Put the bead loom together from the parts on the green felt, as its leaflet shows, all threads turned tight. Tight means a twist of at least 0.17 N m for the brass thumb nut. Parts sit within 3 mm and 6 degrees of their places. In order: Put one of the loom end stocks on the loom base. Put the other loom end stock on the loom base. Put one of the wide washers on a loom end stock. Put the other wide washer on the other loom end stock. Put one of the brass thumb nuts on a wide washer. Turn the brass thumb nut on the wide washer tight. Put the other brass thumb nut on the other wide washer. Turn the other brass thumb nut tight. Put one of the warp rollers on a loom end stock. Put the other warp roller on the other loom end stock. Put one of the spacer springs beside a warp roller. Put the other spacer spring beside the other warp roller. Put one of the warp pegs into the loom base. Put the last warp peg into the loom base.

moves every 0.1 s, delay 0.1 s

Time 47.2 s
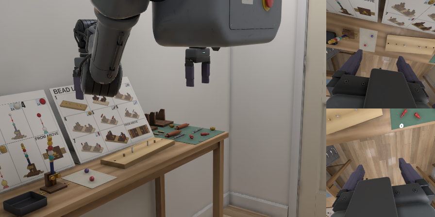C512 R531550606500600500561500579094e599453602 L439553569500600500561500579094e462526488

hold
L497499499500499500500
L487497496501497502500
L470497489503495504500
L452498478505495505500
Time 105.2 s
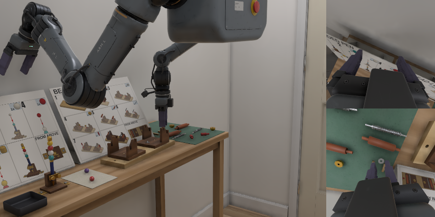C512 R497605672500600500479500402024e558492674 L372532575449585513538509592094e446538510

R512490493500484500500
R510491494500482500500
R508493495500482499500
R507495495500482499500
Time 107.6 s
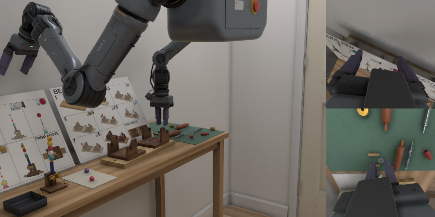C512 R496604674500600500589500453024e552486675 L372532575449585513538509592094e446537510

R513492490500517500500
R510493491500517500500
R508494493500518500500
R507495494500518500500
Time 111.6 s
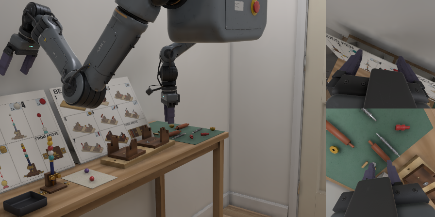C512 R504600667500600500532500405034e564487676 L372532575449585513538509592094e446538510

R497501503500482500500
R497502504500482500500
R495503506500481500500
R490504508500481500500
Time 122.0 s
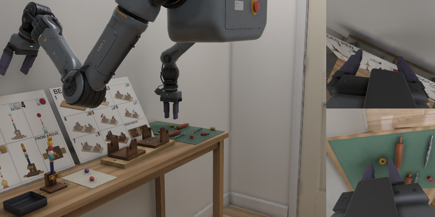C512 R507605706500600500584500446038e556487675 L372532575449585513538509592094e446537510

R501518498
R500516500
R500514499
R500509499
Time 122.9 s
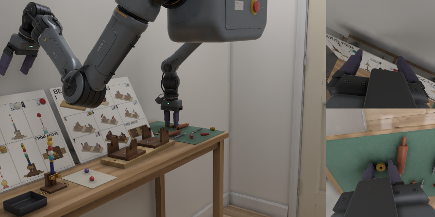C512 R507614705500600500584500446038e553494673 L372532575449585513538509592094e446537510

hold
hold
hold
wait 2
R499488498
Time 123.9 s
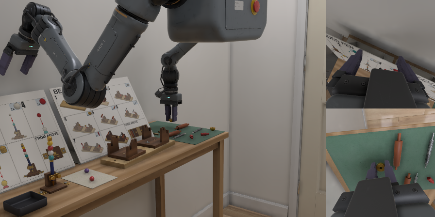C512 R507604702500600500585501448023e558487676 L372532575449585513538509592094e446537510

R490467465499490499500
R488474460499488500500
R487481456500487500500
R487488453500487499500
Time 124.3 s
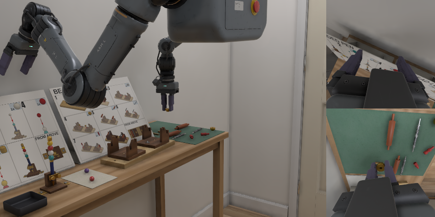C512 R502590687500600500592500462023e562477678 L372532575449585513538509592094e446537510

R486493452499487500500
R486498452499486500500
R486500451500486500500
R486500451500486500500
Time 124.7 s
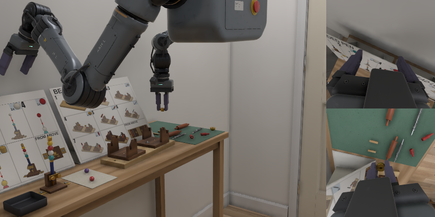C512 R495586664500600500599500484023e554477677 L372532575449585513538509592094e446537510

R486500451499486500500
R486501452499486500500e468501491
R486502452500486500500e466502489
R486505452500486500500
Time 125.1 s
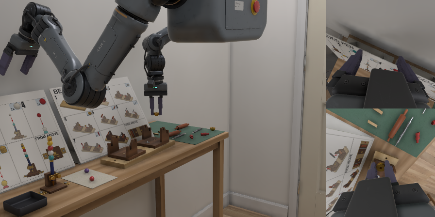C512 R490586645500600500600500503023e545477674 L372532575449585513538509592094e446537510

R487508453500487500500
R488514457500488500500
R489520463500489500500
R493523477500493500500
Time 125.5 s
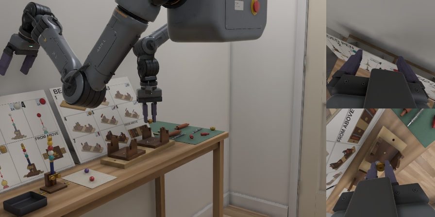C512 R484590624500600500597500523023e529482667 L372532575449585513538509592094e446537510

R497521490
R500512498
R500504499
hold
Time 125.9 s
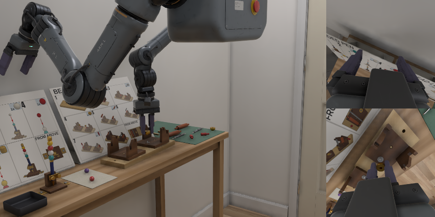C512 R482599618500600500596500529023e524488663 L372532575449585513538509592094e446537510

hold
R500508501
R500516501
R500516500500499500500
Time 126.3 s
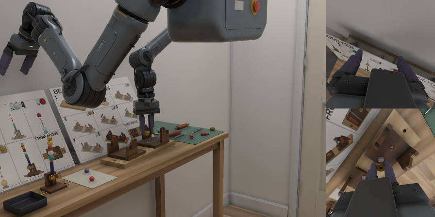C512 R482600618500600500596500529023e524489662 L372532575449585513538509592094e446537510

R500512501
R500506501
hold
hold
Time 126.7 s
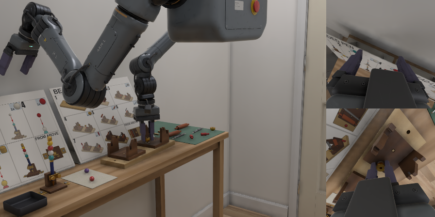C512 R482606618500600500595500530023e523492661 L372532575449585513538509592094e446537510

R500501500500522500500
R500501500500544500500
R500501500500551500500
R500501500500552500500
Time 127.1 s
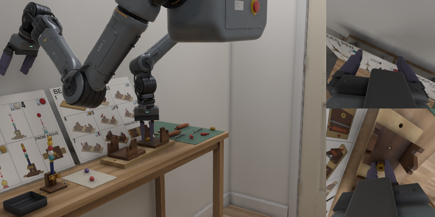C512 R482606618500600500600500498023e525495661 L372532575449585513538509592094e446537510

R500501500500552500500
R500501500500552500500
R500501499500552500500
R500501499500552500500
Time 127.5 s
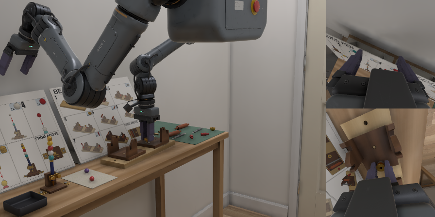C512 R482606618500600500569500428023e530501662 L372532574449585513538509592094e446537510

R500501499500552500500
R500501499500552500500
R499501499500552500500
R499501499500552500500e506510498
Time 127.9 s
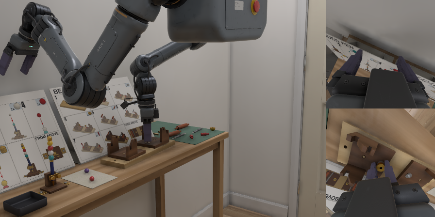C512 R482606618500600500498500400023e534507661 L372532575449585513538509592094e446537510

R499501499500552500500
R499501500500551500500
R499501500500552500500e505508497
R499501500500552500500e501501499
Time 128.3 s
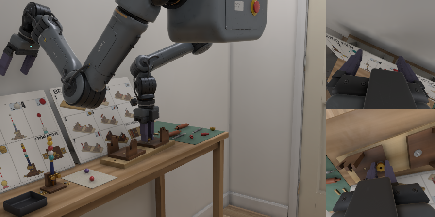C512 R482606618500600500428500431023e537512660 L372532575449585513538509592094e446538510

R499501500500552500500e500500500
R499501500500552500500e499499500
R499501500500551500500
R499501500500551500500e499500500
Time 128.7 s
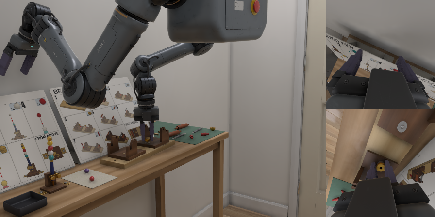C512 R482606618500600500400500503023e537512659 L372532575449585513538509592094e446537510

R499501500500552500500
R499501500500552500500e498498500
R499501500500552500500
R499501500500551500500e499500500
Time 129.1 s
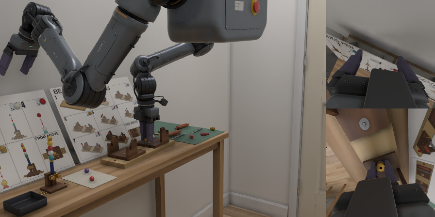C512 R482606618500600500431500573023e537512659 L372532574449585513538509592094e446537510

R500501500500551500500e499499501
R500501500500551500500e501501500
R500501500500552500500e501500500
R500501500500552500500
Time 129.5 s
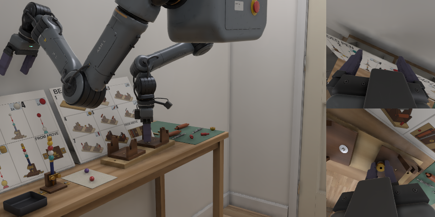C512 R482606618500600500513500599023e537512659 L372532575449585513538509592094e446537510

R500501500500551500500
R500501500500548500510e506509497
R500501500500530500508
hold
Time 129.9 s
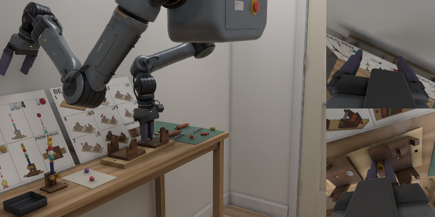C512 R482606618500600500572500570023e539515658 L372532574449585513538509592094e446537510

hold
hold
hold
R500499500500496500500
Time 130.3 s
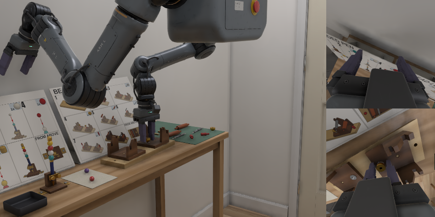C512 R482606618500600500578500563031e539516658 L372532574449585513538509592094e446537510

R499499500500477500500
R499500500500457500500
R500500500500447500500e493488505
R500500500500445500500
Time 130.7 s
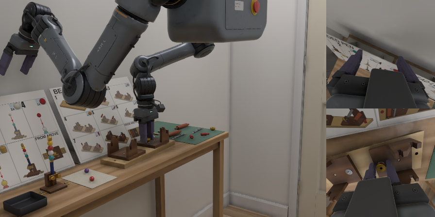C512 R482606618500600500552500586031e538514658 L372532575449585513538509592094e446537510

R500500500500446500500
R500500499500446500500e492487504
R500500499500446500500
R500500500500446500500
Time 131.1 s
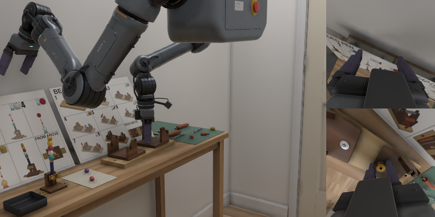C512 R482606618500600500471500596031e535508660 L372532574449585513538509592094e446538510

R501500499500446500500
R501500499500445500500e490485502
R500500500500445500500
R500499501500446500500
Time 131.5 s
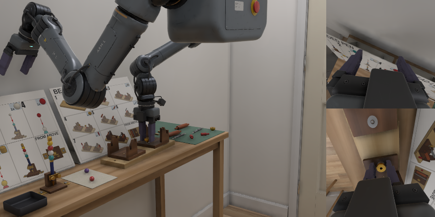C512 R482606617500600500410500543031e531503661 L372532574449585513538509592094e446538510

R501500500500446500500
R500500500500446500500e488484499
R500500500500446500500
R500499501500446500500
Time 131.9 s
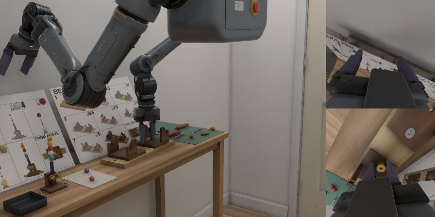C512 R482606618500600500407500463031e526496661 L372532575449585513538509592094e446538510

R501500500500446500500
R500500500500446500500e487484496
R500500500500446500500
R500499501500445500500e495491499
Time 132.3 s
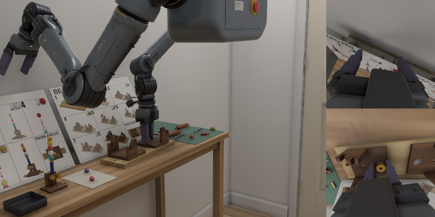C512 R482606618500600500465500406031e521490660 L372532575449585513538509592094e446537510

R500500500500445500500e501500501
R500500500500446500500e500500500
R500500500500446500500e500499500
R499500501500446500500e501502500
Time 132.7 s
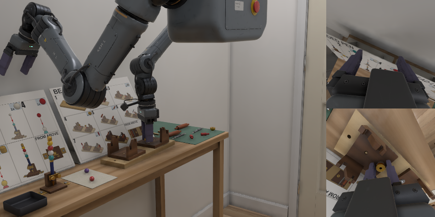C512 R482606618500600500546500411031e520488660 L372532574449585513538509592094e446538510

R500501501500446500500e500500500
R500500500500445500500e500500500
R499499500500445500500
R500500500500450500500
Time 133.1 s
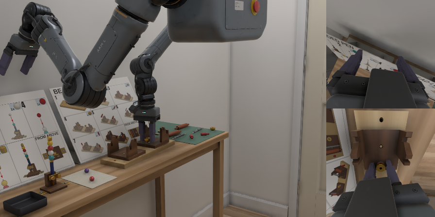C512 R482606618500600500599500484031e519487659 L372532575449585513538509592094e446537510

R500500500500469500500
R500500500500489500500
hold
R500500500500500500469
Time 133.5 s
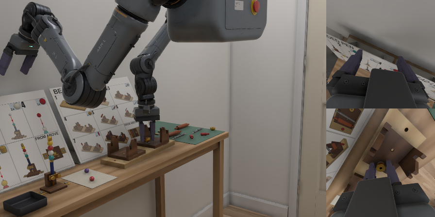C512 R482606618500600500597500523031e517484659 L372532575449585513538509592094e446537510

hold
hold
hold
hold
hold
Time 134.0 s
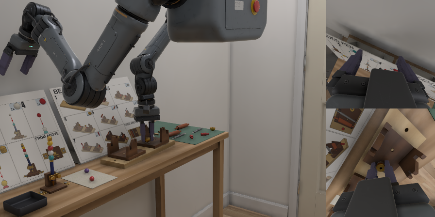C512 R482606618500600500597500523023e517484659 L372532575449585513538509592094e446537510

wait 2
R500500500500524500500
R500500500499547500500
R500500500499553500500
R500500500500553500500
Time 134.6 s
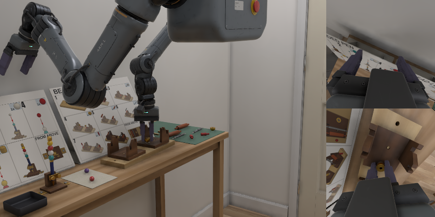C512 R482606618500600500599500488022e520487660 L372532574449585513538509592094e446537510

R500500499500554500500
R500500499500555500500
R500500499500554500500
R500500499499554500500
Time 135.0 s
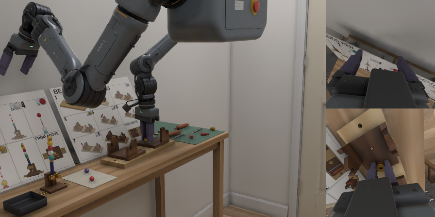C512 R482606618500600500558500419022e525495661 L372532575449585513538509592094e446537510

R499500499499554500500
R499500500500554500500
R499500500500554500500
R499500500500554500500e507511499
